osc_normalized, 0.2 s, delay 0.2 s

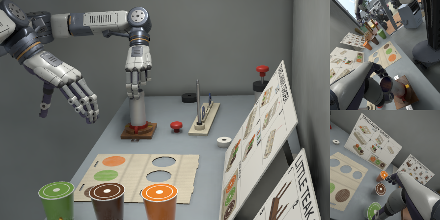R 448 59 250, 0 0 -100, 100 0 0, 96, tips 15 -12 123, 21 106 124, 4 106 125, -13 107 122, -28 104 102. L 419 541 135, 0 -1 -100, -20 98 -1, 47, tips 16 -15 124, 24 -76 125, 6 -77 125, -10 -42 56, -22 -42 51. Base. Camera 942 -838 614, -28 89 -35, 96 28 -7

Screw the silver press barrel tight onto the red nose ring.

[0.000, 0.000, 0.000, 0.000, 0.000, 0.000, -1.00, 0.000, 0.000, 0.000, 0.000, 0.000, 0.000, 0.000, 0.000, 0.000, 0.000, 0.000, 0.000, 0.000, 0.000, 0.000, 0.001, -0.002, 0.001, 0.003, 0.004, 0.410, -0.28, -0.004, 0.021, 0.000, 0.000, -0.012, 0.000, 0.000, -0.012, 0.000, 0.001, 0.007, 0.026, 0.000, 0.003, 0.024, 0.000, 0.000, 0.000]
